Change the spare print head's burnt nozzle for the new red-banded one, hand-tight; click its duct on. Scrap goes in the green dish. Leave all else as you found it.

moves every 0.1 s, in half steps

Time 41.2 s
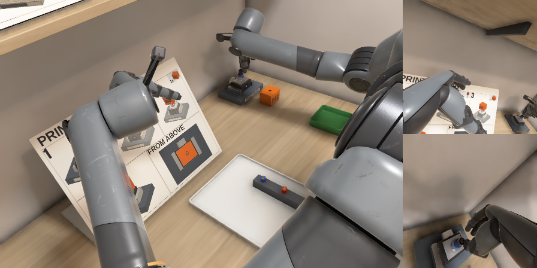C539 R525649524500600500511500599016t515533622i525565624m506565625r487540567e589613440 L464597408539556573587505450096t517513622i529394623m506393625r482393621e489601280

R499498511t504502500
R498500508t504500500
R496500507t503497501
R495500506t502496501
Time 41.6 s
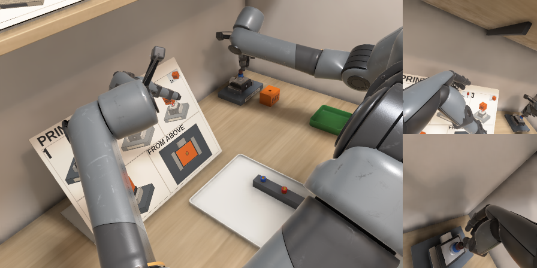C539 R524649526500600500511500599014t519535622i525565624m506565625r487540567e588611441 L464597408539556573587505450096t517513622i529394623m506393625r482393621e489601280

R495500506t501495501
Rt500494501
Rt500494501
Rt500494501
Rt499493501
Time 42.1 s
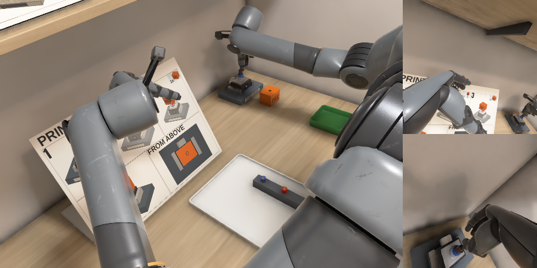C539 R524649527500600500511500599017t518532623i525565624m506565625r487540567e588611441 L464597408539556573587505450096t517513622i529394623m506393625r482393621e489601280

Rt499493502
R494500499t499492502
R491500500t499492502
R490500497
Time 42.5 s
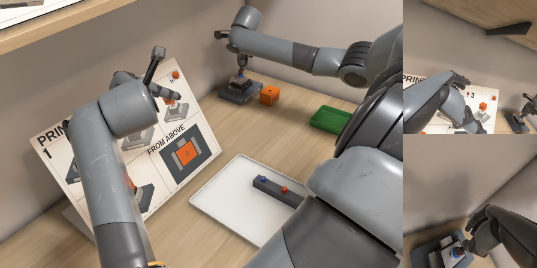C539 R523649527500600500511500599019t516530624i525565624m506565625r487540567e587610441 L464597408539556573587505450096t517513622i529394623m506393625r482393621e489601280

R490500497t500493501
R488500496t501493501
R487500494
R488502492t502492501
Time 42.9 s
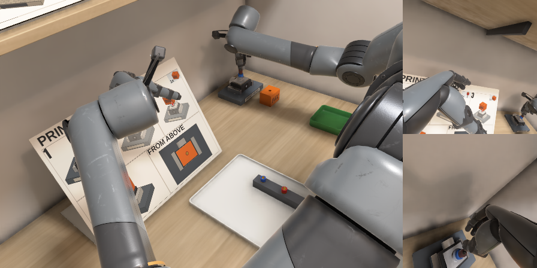C539 R521648527500600500511500599018t516530623i525565624m506565625r487540567e585609442 L464597408539556573587505450096t517513622i529394623m506393625r482393621e489601280

R491502491
R494502490
R496502491t500491501
R496502491t499491501
